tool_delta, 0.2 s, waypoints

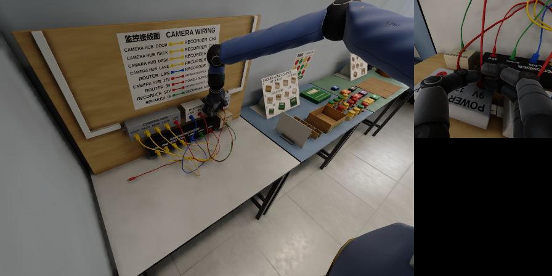R 83 607 884, 7 94 32, -81 25 -54, 1, tips 0 -15 160, 15 6 161, -15 12 161. Base. Camera 822, 4 68 74, 100 -6 0

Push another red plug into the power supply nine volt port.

R492500502500500500499t500521485i500483489m500482490 B500500500
